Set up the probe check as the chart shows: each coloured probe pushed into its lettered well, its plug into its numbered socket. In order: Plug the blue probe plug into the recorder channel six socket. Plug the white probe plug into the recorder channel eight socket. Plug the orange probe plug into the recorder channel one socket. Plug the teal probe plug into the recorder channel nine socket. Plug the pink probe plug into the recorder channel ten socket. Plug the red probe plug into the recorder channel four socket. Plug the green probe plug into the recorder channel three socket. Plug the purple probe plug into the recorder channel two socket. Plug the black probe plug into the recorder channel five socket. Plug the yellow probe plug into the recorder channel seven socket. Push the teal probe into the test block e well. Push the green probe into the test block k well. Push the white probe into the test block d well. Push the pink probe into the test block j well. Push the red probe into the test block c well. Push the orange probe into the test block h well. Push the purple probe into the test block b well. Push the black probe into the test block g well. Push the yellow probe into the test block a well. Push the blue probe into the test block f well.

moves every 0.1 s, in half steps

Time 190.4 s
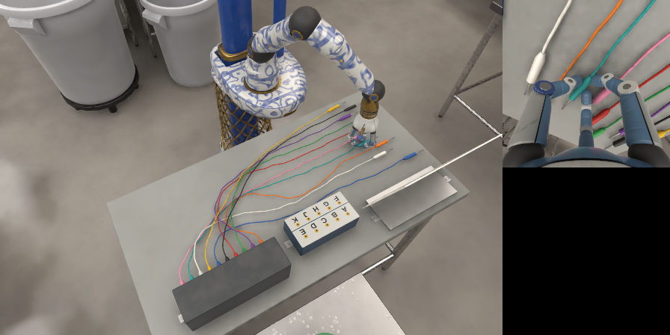C556 R593778464505599491443510582018t500484647i515509646m485509646e531665490

Rt500499500i501500501m501500501
Rt500509495i490494494m510494494
Rt500518489i479488486m520488486
Rt500524486i473484480m525485481
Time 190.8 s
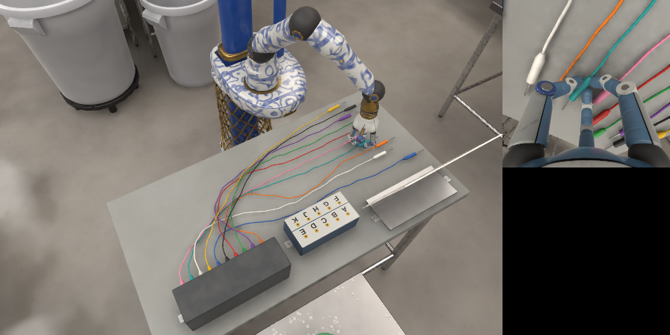C556 R594779463505599491443510582010t500486646i510508644m492507644e532665490

Rt500523486i479484484m518485485
Rt500523486i484484487m514485488
Ri485484487
Rt500522487i485483487m513484488
hold
R500498500
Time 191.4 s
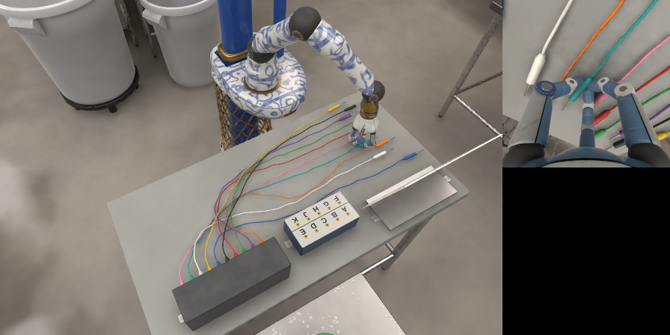C556 R593779463505599491443511582006t500486646i507508643m495507642e532665490

R500478497497498503500i486482487m512483488
R496454493493496507500t500523486
R485436478485494514500
R472430458478490520500i487482487m511483489
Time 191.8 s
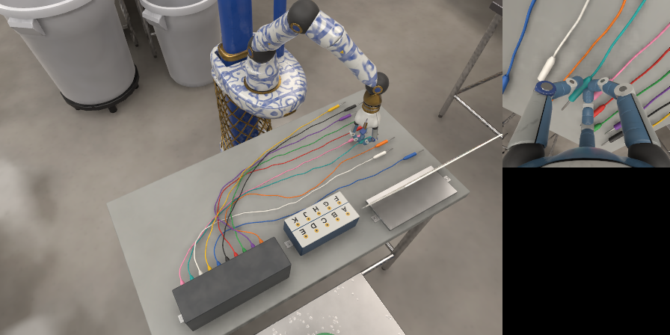C556 R592771461500599485440512579006t500486646i507508643m494507643e530662493

R459428435471486527500
R446426419466486531500
R442426414462484533500i488481488m510482489
R440426411461484534500
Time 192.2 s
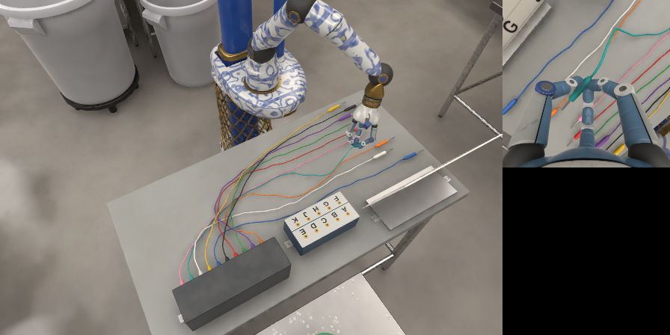C556 R581755445484591463430516570006t500486646i507507643m495507643e529657499

R440430409461484534500
R438434407460482537500i489481488m508482490
R436444404460482537500
R433452401459482535500
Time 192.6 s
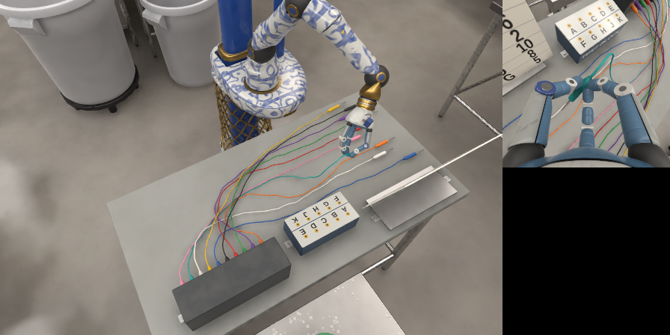C556 R566740423468569435417513555006t500486646i507507643m494507643e528655502

R430462398461484534500
R428472395462484533500t500524485i490480488m507481490
R428484393463484531500
R425494392463484531500
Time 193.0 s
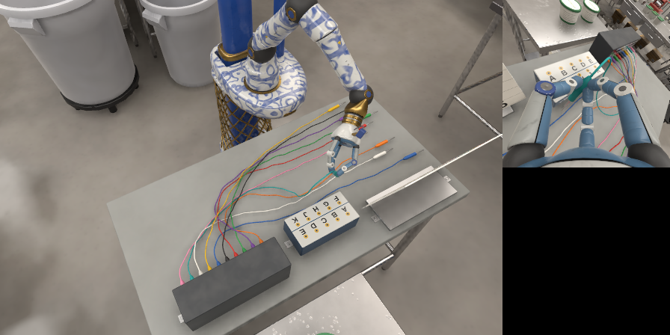C556 R551734401463541417410505543006t500485646i507507643m494506643e529657499

R423500391463484531500i491480489m506481491
R425506392465482530500e501544442
R434510400468484527500e497550438
R443510409472486523500t500525484i492480489m505481491
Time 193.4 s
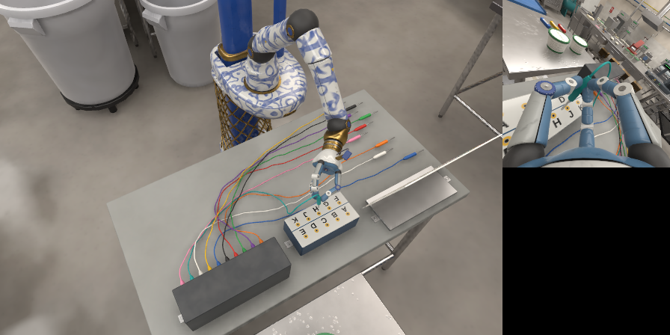C556 R536734379466514407406495533006t500485646i507506644m494506643e529666488

R456514418479488519500
R467518427484492515500
R479526445490494510500
R487530466494496505500
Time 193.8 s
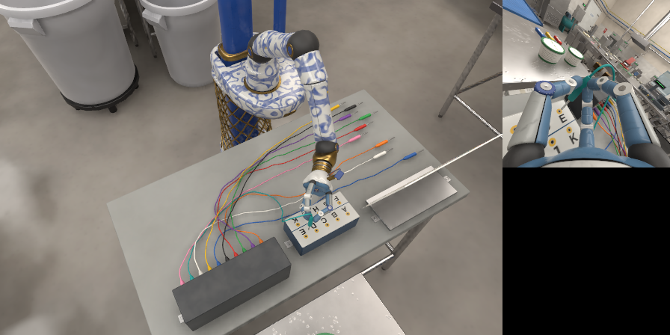C556 R530736366470502405405489530006t500485646i507506643m494506643e530676478

R494522484
R499512496499498501500
R500504500t500526484i492481490m504482492
hold
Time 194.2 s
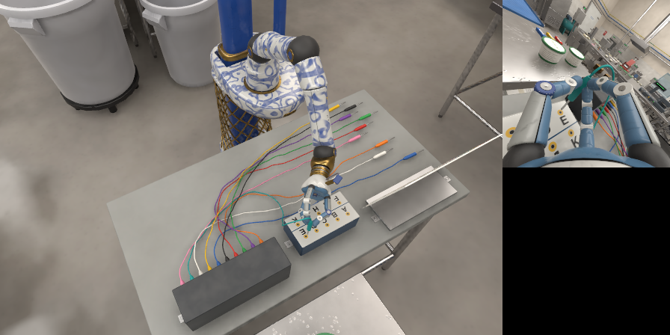C556 R530739364471500404405488529006t500485646i507506643m494505643e530680476

hold
R497508503500500497500
R494514503502500496500
R492520497
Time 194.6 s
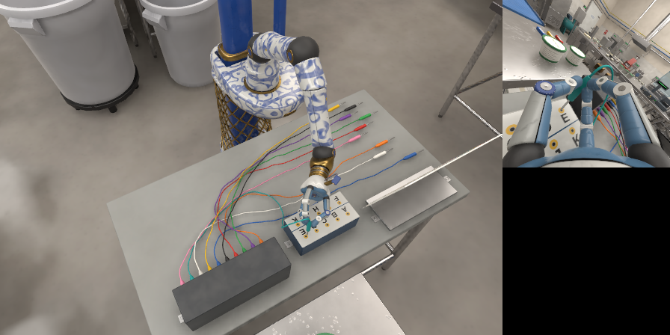C556 R529741364471501404405490529006t500485646i507506643m494505643e530680475

R492520491
R495516494
R499512499
R500506503
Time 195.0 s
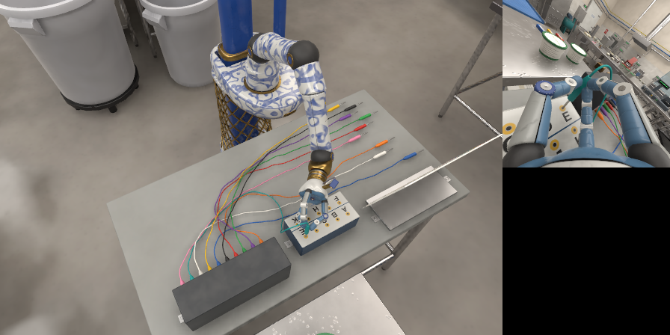C556 R528745363471501404405490529006t500485646i507506643m494505643e530683474

hold
Rt500527483
hold
R500500500t500534475i488479486m508481488
R501508501504500499500t500536472i485478482m512479485
R501516501509500497500t500534474i484477482m512478485
